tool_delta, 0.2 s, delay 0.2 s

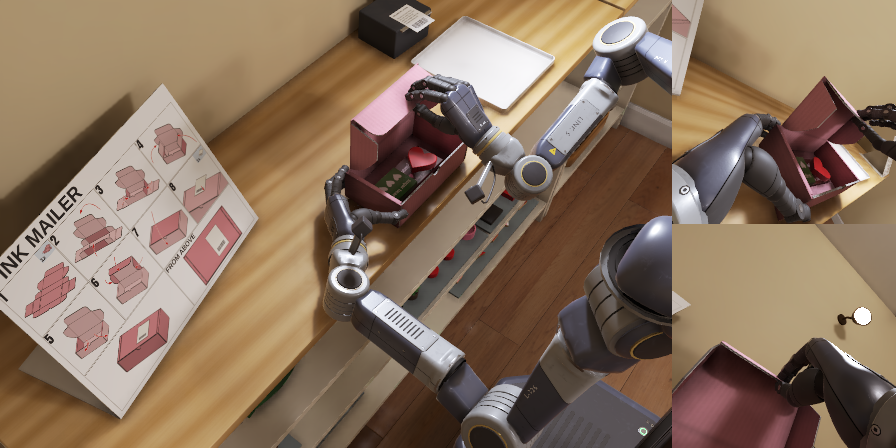R 144 843 935, -74 29 61, -23 -96 18, 1, tips 14 40 124, 16 55 126, 4 58 126, -13 55 123, -27 53 109. L 77 964 831, 64 22 73, 74 6 -67, 96, tips 16 22 118, 21 -116 119, 4 -112 122, -13 -111 120, -29 -106 101. Base. Camera 1816, 1 79 62, 100 -1 0

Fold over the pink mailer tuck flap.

R500478512495500500499t505528487i503482493m501488496r501493497l500500500 L500499500500500500500t498492502i500508503m501504501r501508502l500500500 B500500500
